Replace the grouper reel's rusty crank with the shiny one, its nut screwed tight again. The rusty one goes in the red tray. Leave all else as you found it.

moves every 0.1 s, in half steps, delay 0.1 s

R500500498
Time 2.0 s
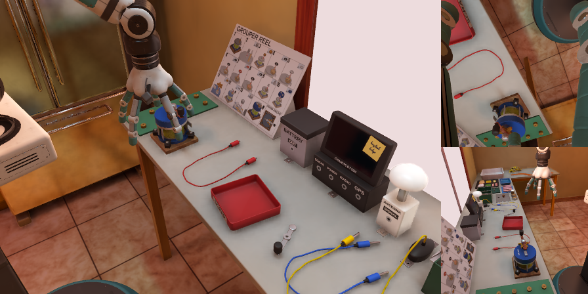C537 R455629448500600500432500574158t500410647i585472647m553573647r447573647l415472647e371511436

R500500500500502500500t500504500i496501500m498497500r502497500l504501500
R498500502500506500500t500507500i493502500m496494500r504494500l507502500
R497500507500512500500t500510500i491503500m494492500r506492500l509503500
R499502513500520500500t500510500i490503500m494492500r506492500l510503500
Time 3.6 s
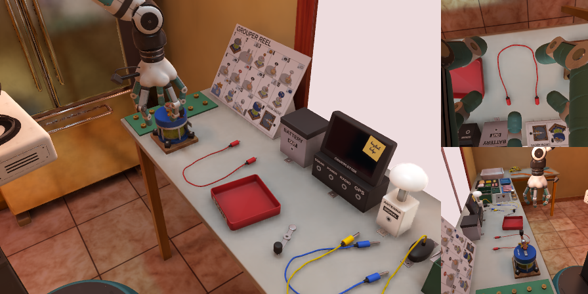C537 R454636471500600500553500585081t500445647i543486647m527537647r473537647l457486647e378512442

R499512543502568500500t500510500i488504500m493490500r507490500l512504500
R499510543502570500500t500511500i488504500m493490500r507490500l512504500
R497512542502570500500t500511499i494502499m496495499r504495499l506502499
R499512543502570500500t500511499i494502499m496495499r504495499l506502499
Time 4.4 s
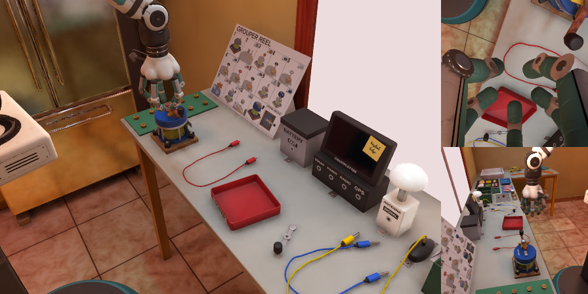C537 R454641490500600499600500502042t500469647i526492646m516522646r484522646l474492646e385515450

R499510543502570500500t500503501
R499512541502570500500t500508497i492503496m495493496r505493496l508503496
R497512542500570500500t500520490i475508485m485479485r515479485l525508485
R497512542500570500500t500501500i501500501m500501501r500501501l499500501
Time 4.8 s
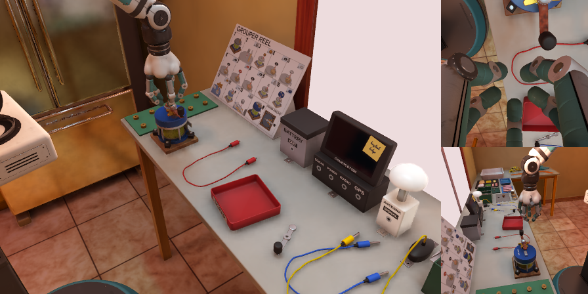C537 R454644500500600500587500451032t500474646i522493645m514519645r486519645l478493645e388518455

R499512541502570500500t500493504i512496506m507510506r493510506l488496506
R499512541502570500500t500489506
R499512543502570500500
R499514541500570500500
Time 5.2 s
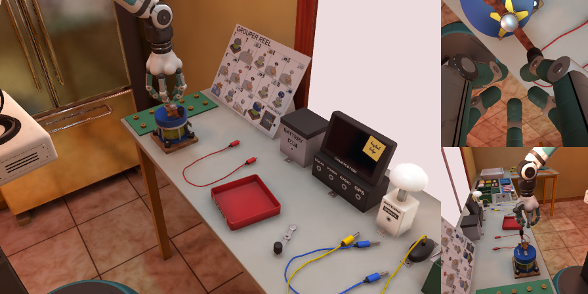C537 R454648511500600500545500411034t500474646i523492646m514520646r486520646l477492646e391521461

R498512539500566500500
R497512535502564500500
R498510529502558500500
R499510525500550500500
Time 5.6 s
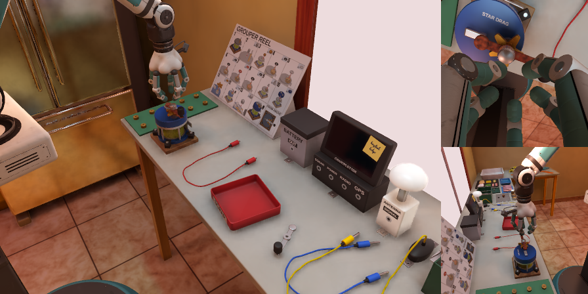C537 R453651520500600500496500400036t500474647i525492647m515521647r485521647l475492647e394524466

R500508520500540500500
R499508515502530500500
R500504508502522500500
R498502502500514500500
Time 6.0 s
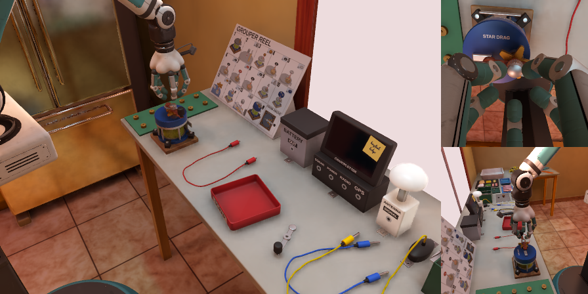C537 R453653525500600500469500405036t500474647i525492647m515521647r485521647l475492647e395526470

R500502498500508500500
hold
hold
hold
hold
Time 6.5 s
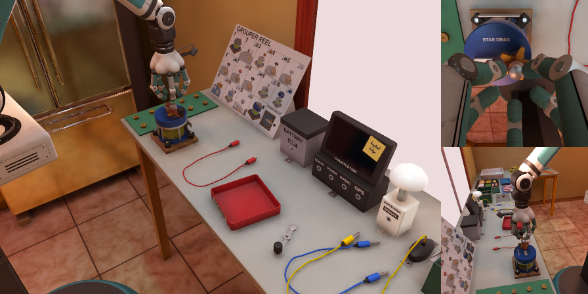C537 R453653525500600500464500407036t500474647i525492647m515521647r485521647l475492647e396527470

hold
R499496496
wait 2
R499500496
R501510494
R501522494
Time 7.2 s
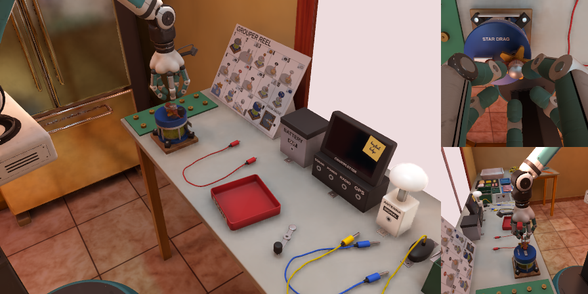C537 R453653525500600500464500407036t500474647i525492647m515521647r485521647l475492647e396526470

R499536496
R499544496t500502500i498501500m499498500r501499500l502501500
R499534496t500505500i495502500m497496500r503496500l505502500
R500518498t500505500
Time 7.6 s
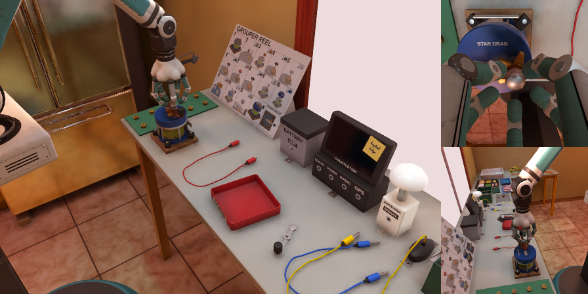C537 R453659524500600500464500407036t500474647i525492647m515521647r485521647l475492647e398529473

R500506498t500505500i495502500m497496500r503496500l505502500
R499502496t500505500i495502500m497496500r503496500l505502500
Rt500505500i495502500m497496500r503496500l505502500
Rt500505500i495502500m497495500r503495500l505502500
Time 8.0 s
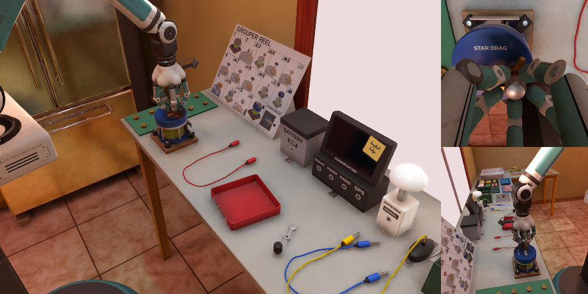C537 R453664524500600500464500407025t500480647i519494647m512516647r488517647l481494647e399531473

Rt500500499i499500500m499499500r501499500l506502500
Rt500508496i489503494m494491494r506491494l510503494
R500500498500496500500t500515491i479506487m487483487r513483487l520506487
R502500498500484500500t500521488i472509480m483477480r517477481l526508480
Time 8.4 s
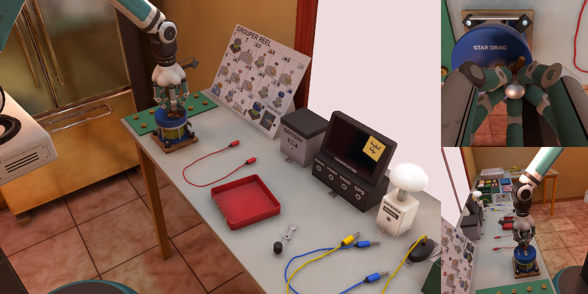C537 R453664524500600500464500407020t500482647i518495648m511515647r489515647l484495648e399531473

R501496496500466500500t500519488i473508481m484478481
R501496496500436500500r516479482l525509482
R501496496502410500500m485478482
R501496496502398500500i474506482r517479482
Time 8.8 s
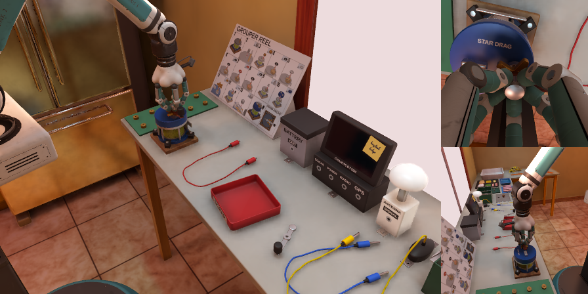C537 R453664524500600499491499400017t500484646i516496646m509514646r489513646l485494646e400531474

R502496498500396500500
R502496498500396498500
R502496498500396498500
R502496498500398500500
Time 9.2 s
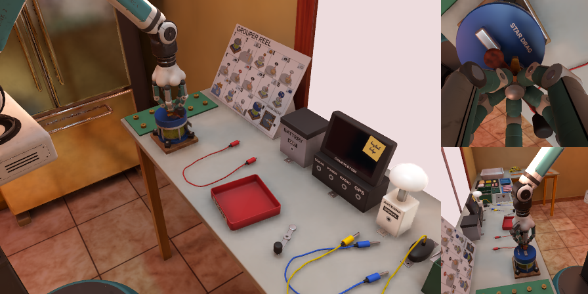C537 R453664524500600500563500423017t500483646i516496646m510514646r490513646l485494646e399531473

R502496500500398500500i473506482m485478483r517480483l524510482
R502496500500396500500
R502496500500396500500
R502496500500396500500
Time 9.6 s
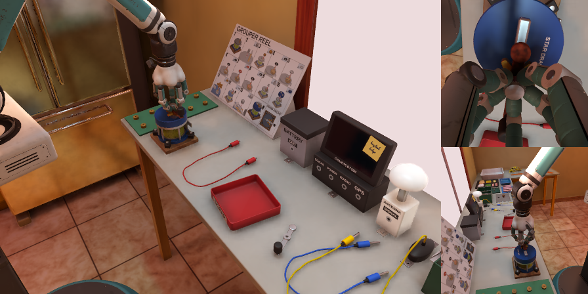C537 R453664524500600500599500490017t500483646i516495646m510513646r490513646l485495646e400531474

R502496500500396500500
R500496500500398500500
R500496500502398500500
R500496500502396500500
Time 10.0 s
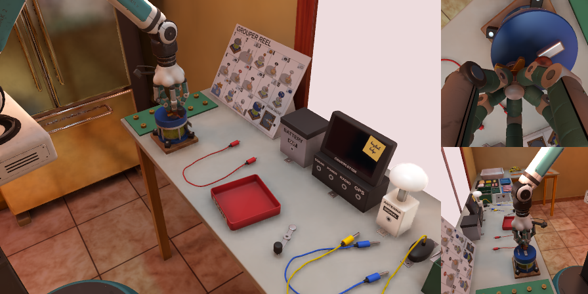C537 R453664524500600499578501563017t500483646i516495646m510513646r490513646l485495646e400531474

R500496500500396500500
R498496500500396498500
R498496500500398498500
R498496500500398500500
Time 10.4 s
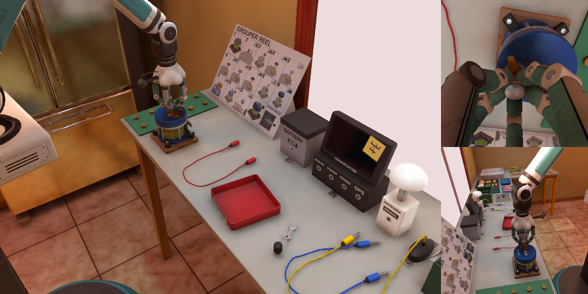C537 R453664524500600500511500599017t500483646i516495646m510513646r490513646l485495646e399531474

R498496498500396500500
R498496498500396500500
R498496498500396500500i473505482l524510482
R498496498500396500500
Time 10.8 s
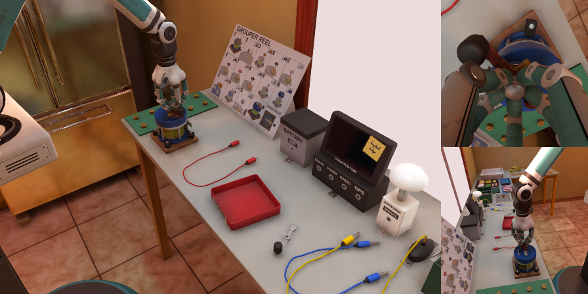C537 R453664524500600500438500578017t500483646i516495646m510513646r490513646l485495646e399531474

R497496497500398500500
R497496497500398500500
R497496497500396500500
R499496496500396500500t500517490i475505484m485481485r516482485l523508484
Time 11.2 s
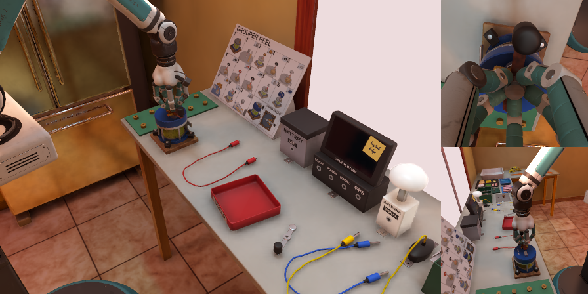C537 R453664524500600500401500512017t500483646i516495646m510513646r490513646l485495646e399530474

R499496496500416500500t500508496i488503494m493491494r507491494l511504494
R499496496500444500500t500499500i500500501m500499500r500499500l500500501
R499496496500470500500i501500500m501500500r499500500l499500500
Rm501500499
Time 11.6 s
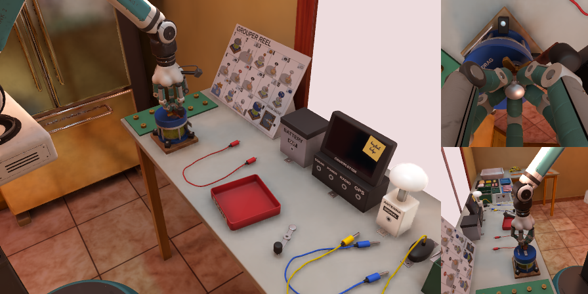C537 R453664524500600500411500455018t500483646i517495647m511514646r490514646l484495647e399530473

Rt500500499i500500499m501500499r500501499l500501499
Rt500499499i501499499m501501499r500502499l499500499
Rt500495499i505498499m503505500r497505499l494499499
R499496496502504500500t500494500i506498499r497505500l493499499
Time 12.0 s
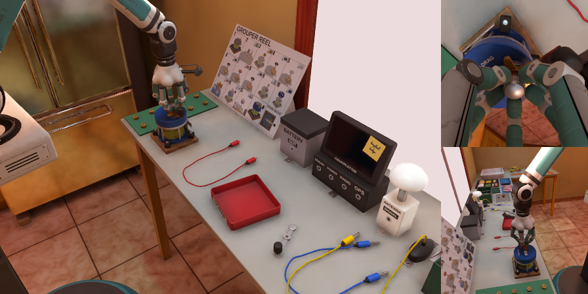C537 R453664524500600499415500448023t500480646i519494647m512515646r489516646l482494647e399530473

R500490498502518500500t500496501i504498500l495499500
R502484498500540500500
R502486498500570502500
R500490498500594502500
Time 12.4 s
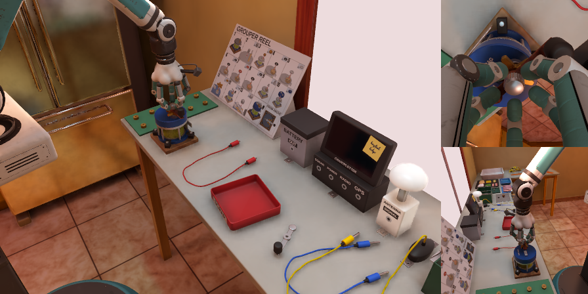C537 R453661524500600500405500468033t500475647i524492646m515519646r486520646l476493646e398530473

R500494498500604500500
R500498498500606500500i500501500
R500498498500606500500
R500498498500604500500
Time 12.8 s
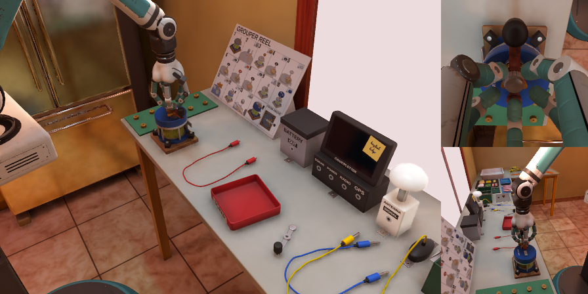C537 R453661524500600500410500544033t500475647i524492646m515520646r486520646l476493646e398529472

R500498498500604500500
R499498496500606500500
R499498496502606500500
R500498498502606500500
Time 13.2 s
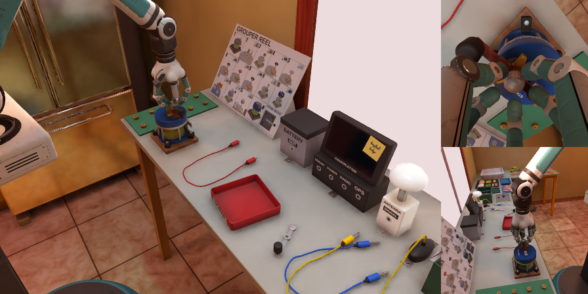C537 R453661524500600500469500595034t500475647i524493646m515520646r486520646l476493646e398529472

R500498498500606500500
R500498498500604500500
R502498498500604500500
R501498496500606500500
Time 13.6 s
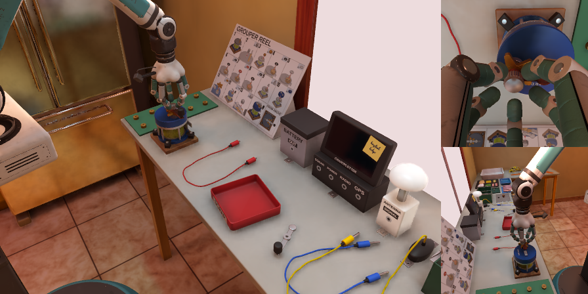C537 R453661524500600500546500589034t500475647i524493646m515520646r486520646l476493646e398529472

R499498496502606500500
R499498496502606500500
R500498498502606502500
R500500498500604502500
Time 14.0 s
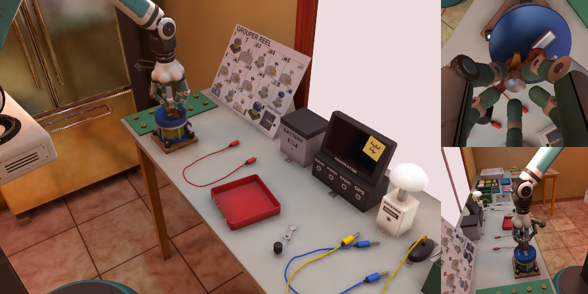C537 R453661524500600500596500528034t500475647i524493646m515520646r486520646l476493646e398529472

R500498498500604500500
R500498498500606500500
R499498496500606500500
R499498496500606500500
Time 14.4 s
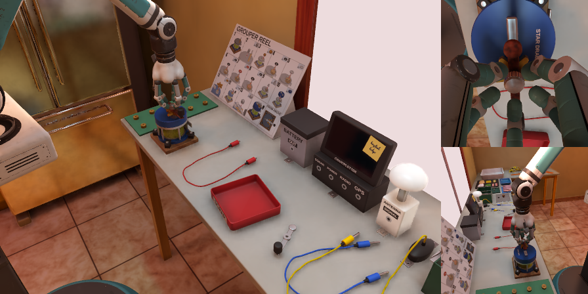C537 R453661524500600500587500451034t500475647i524493646m515520646r486520646l476493646e398529472

R500498498502606500500
R500498498502604500500
R499498496500604500500
R499500496500606500500
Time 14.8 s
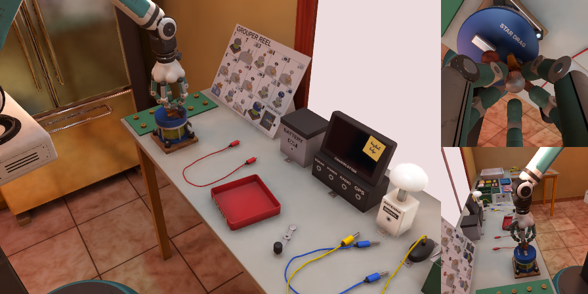C537 R453661524500600500535500406034t500475647i524493646m515520646r486520646l476493646e398529472

R500508498500606500500
R500514498500596500500t500503499i498500500m499499500r501498500l502500500
R500510498500568500500t500506499i496501500m497497500r502496500l504501500
R500504498500540500500t500506500i496501500l504501500
